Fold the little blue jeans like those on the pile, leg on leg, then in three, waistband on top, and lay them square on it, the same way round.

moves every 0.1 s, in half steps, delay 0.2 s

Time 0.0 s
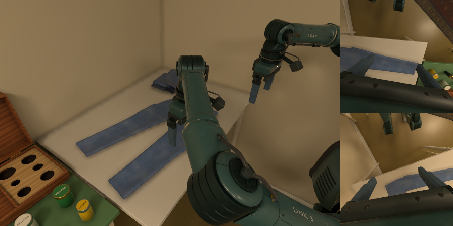C537 R580599408501600501432501427110e651556428 L514609368500600500432500427110e520567294

hold
B503500500
B512501500
B525501500
B537502500
B548502500
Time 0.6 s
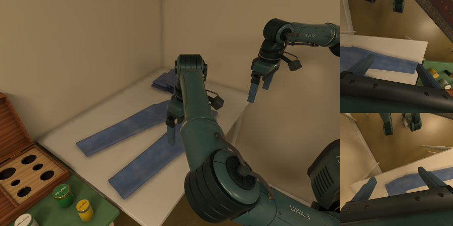C537 R576598410500600501432501427110e648556431 L510609371500600500432500427110e517566297

B556503500
B563503500
B566504500
B567503499
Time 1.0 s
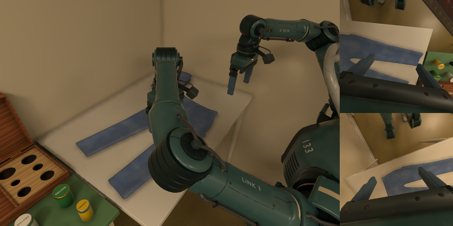C537 R562598423500600501432501427110e636556441 L496609383500600500432500427110e505567307

B566503499
B562503500
B556503500
B547503500
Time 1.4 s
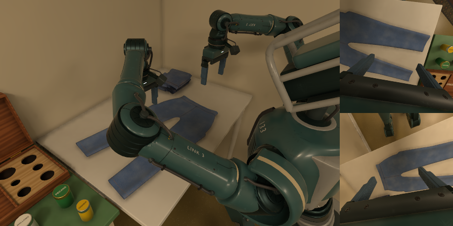C537 R540599441501600501432501427110e615556459 L474609401500600500432500427110e483567325

B538502500
B526501500
B513500500
hold
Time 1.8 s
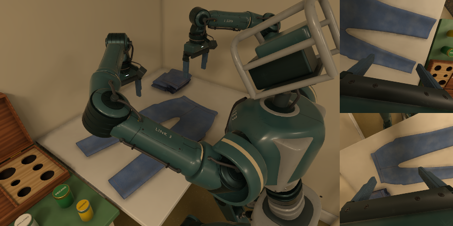C537 R525599453501600500432501427110e598556472 L459610414501600500432500427110e467567338

hold
hold
hold
hold
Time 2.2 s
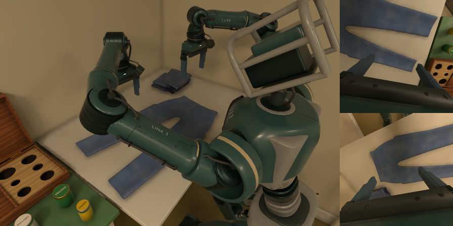C537 R525599454501600501432501427110e596556475 L458609415500600500432500427110e465567341

hold
R502502502500502500494 L500502498500498500494
R505506503500504500487 L501504494500496500487
R509510504500508500500 L499508486500492500500
R513514506500512500493 L500510480500488500493
R518520509500518500500 L501516471500484500500
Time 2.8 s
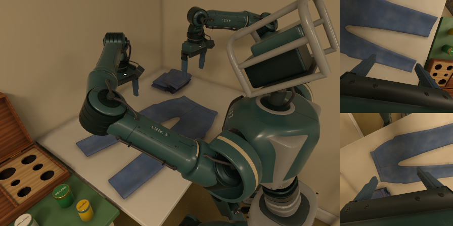C537 R525599455500600501431501428097e597557475 L458610414500600500433500426097e465567339

R523526512500522500494 L500518467500480500494
R525530515500526500500 L500524459500474500500
R530534517500530500494 L501528453500470500494
R534540518500534500500 L500530447500466500500
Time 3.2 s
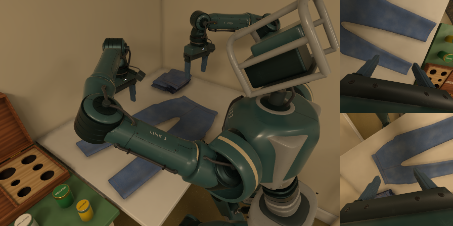C537 R528603457500600501423501436085e601558477 L458613409500600500441500419085e464568334

R536542520498536500493e541512511 L500532445500466500493
R536544520498538500500 L500534445500464500500
R534544520500538500494 L500534447500464500494
R532544518500536500500 L500536447500464500500e504518448
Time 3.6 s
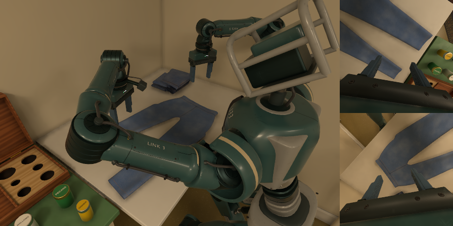C537 R535611460500600500410500456072e608561480 L459619398500600500462500408072e463571323

R532546518500536500494 L500536449500466498494
R532546518500536500500 L500538449498464498500
R530548517500536500493 L501538451498464500493
R527548515500536498500e528516507 L503540453500464500500
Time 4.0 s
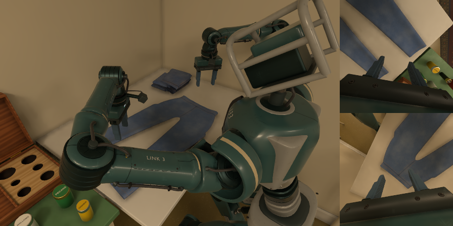C537 R543622465500600500401500485060e618566482 L459627386500600501490501401060e463577309

R525550515500538500494e525516505 L503542455500466500494
R525550515500538500500e523518506 L502544457500466500500
R523552514498536500494e522528510 L503544461500464500494
R521552512500536500500e519536513 L503544463500464500500e507542464
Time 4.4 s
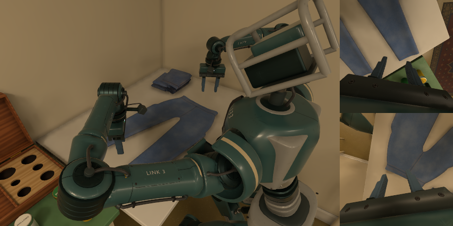C537 R548631468500600500400500509047e622569484 L459635377500600500513500401047e464582302

R519554513500536500493e517546515 L503546465500464500493e508546466
R519556513500536500500e517548515 L503548465498466500500
R517556513500536500500e515546513 L504550467498466500500
R516554511500536498500e510538510 L505548471500466500500
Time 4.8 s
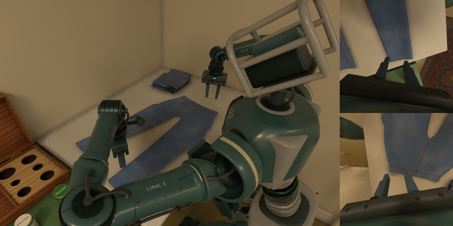C537 R553643471500600500407500538034e627579487 L460646368500600500541501409034e466592292

R514550508500532498500 L503546473500468500500
R512544508500528500500 L501538475500472500500
R509538506500524500500e509530506 L504534479500478500500
R507530505500520500500 L503528485500482500500
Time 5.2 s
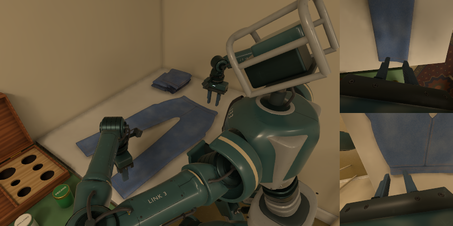C537 R556654473500600500420500559034e629585488 L461655362500600500561500421034e469598287

R507524505500516500500 L502522489500486500500
R505516503500510500500 L500514492500490500500
R502510502500506500500 L501508494500494500500
hold
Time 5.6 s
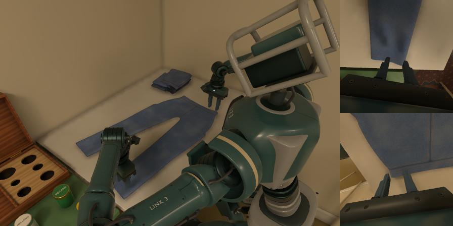C537 R558661475500600500429500570034e631590489 L461661359500600500571500429034e471601284

hold
R500500500 L500500500
hold
R500502500 L500502500
R500510500 L500510500
R500518500 L500520498e498510500
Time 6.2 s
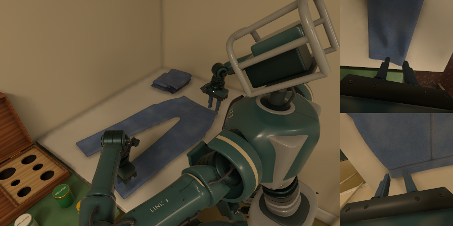C537 R558661475500600500430500571034e631590489 L461661358500600500572500431034e471601284

R500524500 L500524498e500510500
R500524502 L500524498e498510498
R500522502 L498520500
R500516500 L500518500
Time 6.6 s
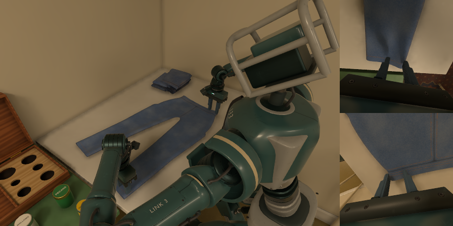C537 R558665475500600500430500571034e630591490 L461665358500600500572500431034e471603284

R500508500
hold
hold
hold
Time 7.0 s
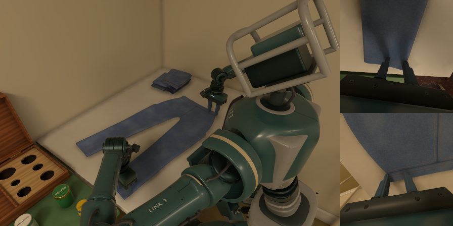C537 R558668475500600500430500571034e629592490 L461668358500600500572500431034e471603284

R500502500 L500502500
R500504500 L500504500
R500506500 L500506500
R500506500 L500506500
R500506500 L500506500
R498506500 L500506500
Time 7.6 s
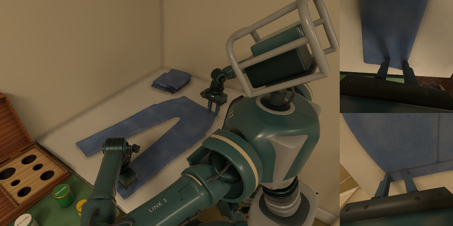C537 R558669475500600500430500571034e629592490 L461669358500600500572500431034e471603284

R498506500 L500506500
R500506500 L500506500
hold
hold
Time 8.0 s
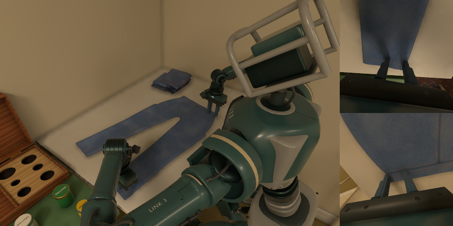C537 R558670475500600500430500571034e629592490 L461670358500600500572500431034e471603284

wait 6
R500504500500500500495 L500506500500500500495
hold
hold
hold
R500506500500500498497 L500504500500500498497
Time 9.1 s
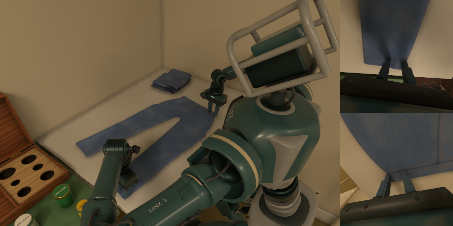C537 R558670475499600500430499571029e629592490 L461670358499600500572501431029e471603284

L500506500
hold
hold
R500506498500500500496 L500506500500500500496
hold
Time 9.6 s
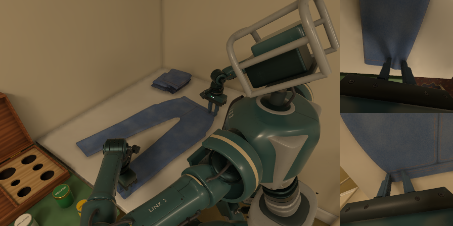C537 R558670475500600500430500571027e629592490 L461670358500600500572500431026e470603284

R502506500
hold
R502504500498500498496 L500506500500500500497
L500506500500500500497
